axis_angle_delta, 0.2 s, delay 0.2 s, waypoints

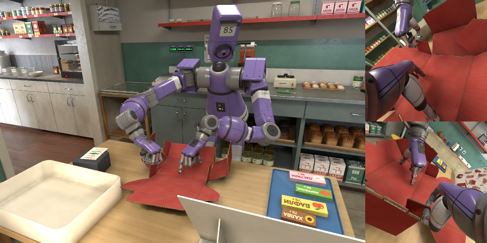R 636 -138 64, 9 -3 -100, -5 100 -4, 0, tips 18 38 106, 19 52 108, 7 44 65, -10 42 57. L 507 -19 13, 2 -2 -100, -88 47 -2, 73, tips 15 16 122, 16 -102 125, 6 -43 74, -10 -40 66. Base. Camera 1382 333 580, -86 -37 -34, -39 92 -3

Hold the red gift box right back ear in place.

right position: -3.7 -0.3 0.4; rotation: -0.53 0.76 -0.38 5.0; thumb: 0.3 1.8 -1.3; index: 0.4 -1.9 -1.5; middle: 0.0 0.1 -0.1; ring: 0.0 0.0 -0.1
left position: -0.2 0.3 -1.6; rotation: 0.61 0.58 -0.54 1.4; gripper: 5.8; thumb: 0.1 -1.0 0.2; index: 0.1 1.1 0.2; middle: 0.0 0.0 -0.1; ring: 0.0 0.0 0.0
base: 0.0 0.0 0.0
